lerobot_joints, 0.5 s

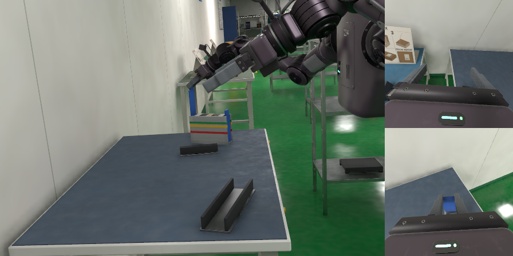R joints 28 59 19 59 -55 -32 -129, 590 -724 254, 74 -30 -60, -37 -93 0, 27. L joints -35 72 76 141 -71 -5 -61, 452 316 401, 85 -18 -49, -18 -98 6, 110. Torso joints 733. Base. Camera 430 1146 502, 9 -97 -23, -99 -7 -8
{"right_j1.pos": 28.3, "right_j2.pos": 59.2, "right_j3.pos": 19.0, "right_j4.pos": 59.1, "right_j5.pos": -54.5, "right_j6.pos": -32.0, "right_j7.pos": -128.9, "right_grip.pos": 25, "left_j1.pos": -35.2, "left_j2.pos": 72.0, "left_j3.pos": 76.1, "left_j4.pos": 141.5, "left_j5.pos": -70.8, "left_j6.pos": -4.8, "left_j7.pos": -61.3, "left_grip.pos": 100, "t1.pos": 732.5, "forward.pos": 0.0, "left.pos": 0.0, "turn_left.pos": 0.0}

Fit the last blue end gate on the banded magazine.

{"right_j1.pos": 21.4, "right_j2.pos": 55.7, "right_j3.pos": 18.8, "right_j4.pos": 57.6, "right_j5.pos": -46.1, "right_j6.pos": -27.1, "right_j7.pos": -132.7, "right_grip.pos": 16, "left_j1.pos": -35.1, "left_j2.pos": 72.2, "left_j3.pos": 76.2, "left_j4.pos": 141.3, "left_j5.pos": -71.0, "left_j6.pos": -4.7, "left_j7.pos": -61.2, "left_grip.pos": 100, "t1.pos": 731.4, "forward.pos": -0.2, "left.pos": 0.0, "turn_left.pos": 0.0}
